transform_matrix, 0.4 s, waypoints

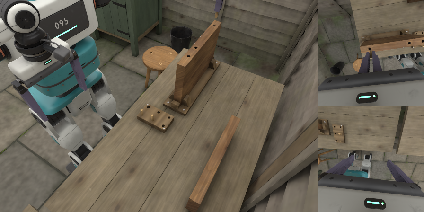R 310 -160 1123, 0 0 -100, 0 -100 0, 128. L 398 634 1094, 0 -1 -100, 8 -100 1, 11. Base. Camera 762 -316 1596, -37 50 -78, 80 60 0
right matrix: 1.000 -0.001 0.000 0.310 -0.001 -1.000 0.000 -0.160 0.000 0.000 -1.000 1.123; gripper: 0.128
left matrix: 0.996 0.084 -0.001 0.398 0.084 -0.996 -0.013 0.634 -0.002 0.013 -1.000 1.094; gripper: 0.011
base: 0.000 0.000 0.000

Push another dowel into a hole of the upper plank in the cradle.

right matrix: 1.000 -0.001 -0.001 0.309 -0.001 -1.000 0.000 -0.160 -0.001 0.000 -1.000 1.123
left matrix: 0.996 0.084 0.003 0.401 0.084 -0.996 -0.005 0.640 0.002 0.005 -1.000 1.084; gripper: 0.001
